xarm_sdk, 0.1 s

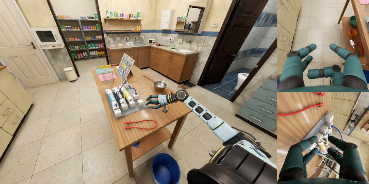R 519 -342 131, 63 59 -50, 13 55 82, 25, tips 19 -20 131, 19 20 131, -19 20 131, -19 -21 131. L 541 377 311, 67 1 -74, 0 -100 -1, 32, tips 19 24 131, 19 -24 131, -19 -37 131, -19 -22 84. Base. Head -29 35. Camera 130 -42 571, 72 -39 -58, -48 -88 0
right.set_servo_cartesian([519.4, -342.4, 130.8, 121.3, 15.5, 142.6])
right.set_gripper_position(187)
right.move_thumb(18.8, -20.5, 131.1)
right.move_index(18.6, 20.3, 130.8)
right.move_middle(-18.6, 20.1, 130.8)
right.move_ring(-18.6, -20.6, 131.2)
left.set_servo_cartesian([540.9, 376.9, 311.0, -179.5, -42.0, -0.2])
left.set_gripper_position(245)
left.move_thumb(18.9, 24.4, 130.9)
left.move_index(18.6, -23.9, 131.2)
left.move_middle(-18.6, -36.9, 131.1)
left.move_ring(-18.6, -21.5, 84.4)
base.move(0.0, 0.0, 0.0)
head.move(-28.7, 35.0)

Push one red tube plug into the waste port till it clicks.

right.set_servo_cartesian([515.5, -314.3, 129.2, 124.8, 28.5, 158.0])
right.set_gripper_position(186)
right.move_thumb(18.8, -20.4, 131.3)
right.move_index(18.6, 21.0, 131.0)
right.move_middle(-18.6, 20.4, 130.9)
right.move_ring(-18.6, -21.0, 130.7)
left.set_servo_cartesian([540.9, 376.8, 311.0, -179.5, -42.0, -0.2])
left.set_gripper_position(247)
left.move_thumb(18.9, 25.0, 130.5)
left.move_index(18.6, -24.0, 130.6)
left.move_middle(-18.6, -36.7, 131.2)
left.move_ring(-18.6, -21.6, 84.1)
base.move(0.1, 0.1, 0.0)
head.move(-28.6, 35.0)
